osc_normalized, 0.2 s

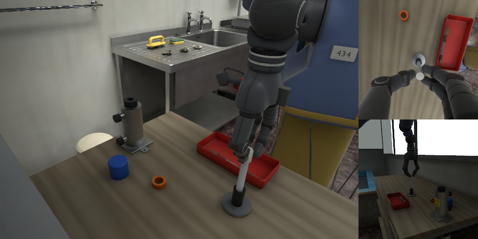R 613 -251 174, -1 0 -100, -96 27 1, 12, tips 0 -17 176, 15 17 178, -15 18 178. Base. Camera 1025 -231 474, -79 -34 -51, -41 91 2

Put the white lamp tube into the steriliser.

[0.001, -0.005, 0.184, 0.003, -0.011, -0.051, 1.00, 0.000, 0.000, 0.000, 0.000, -0.008, 0.000, 0.000, 0.000, 0.000, 0.000, 0.000, 0.000]
